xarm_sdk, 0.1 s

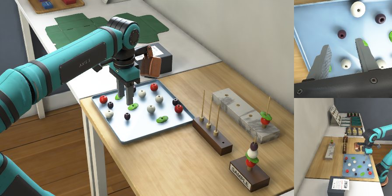R 326 139 90, 1 -1 -100, -12 99 -1, 43. Camera -93 -864 834, 37 74 -57, 90 -44 0
arm.set_servo_cartesian([325.8, 139.2, 90.2, -179.5, 0.5, -173.1])
arm.set_gripper_position(329)

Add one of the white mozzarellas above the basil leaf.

arm.set_servo_cartesian([285.9, 167.8, 66.6, -179.8, 0.0, -179.6])
